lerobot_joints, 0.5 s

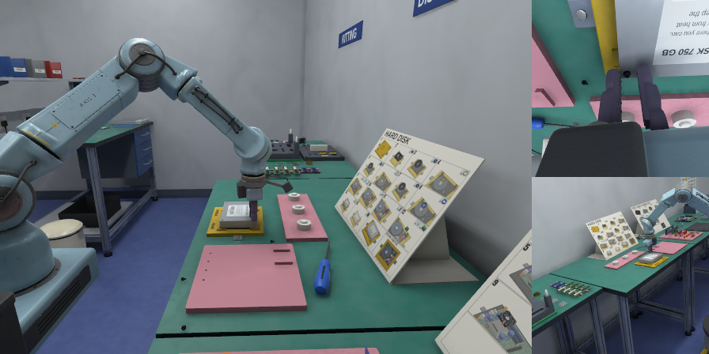R joints 40 49 -39 98 25 56 148, 285 -489 872, 0 0 -100, 99 17 0, 16. Torso joints 504. Base. Camera -508 -495 1219, 96 -3 -29, -3 -100 0
{"j1.pos": 40.0, "j2.pos": 49.1, "j3.pos": -39.3, "j4.pos": 97.8, "j5.pos": 25.0, "j6.pos": 56.4, "j7.pos": 147.9, "grip.pos": 22, "t1.pos": 504.3, "forward.pos": 0.0, "left.pos": 0.0, "turn_left.pos": 0.0}

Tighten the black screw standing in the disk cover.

{"j1.pos": 50.4, "j2.pos": 45.1, "j3.pos": -22.5, "j4.pos": 96.4, "j5.pos": 10.3, "j6.pos": 50.2, "j7.pos": 104.5, "grip.pos": 22, "t1.pos": 505.6, "forward.pos": 0.0, "left.pos": 0.0, "turn_left.pos": 0.0}
